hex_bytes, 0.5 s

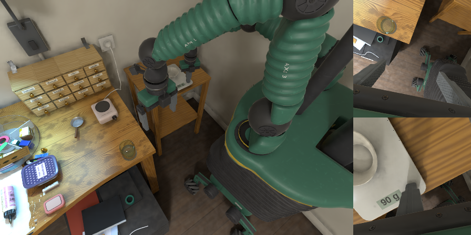R 88 847 878, 0 100 0, 96 0 29, 0. L -49 558 397, 0 100 0, 75 0 67, 110. Base. Camera 1580, 2 82 58, 100 -2 0

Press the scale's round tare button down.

8037FF824800800800FFF7FC8037FD800800800000800800800
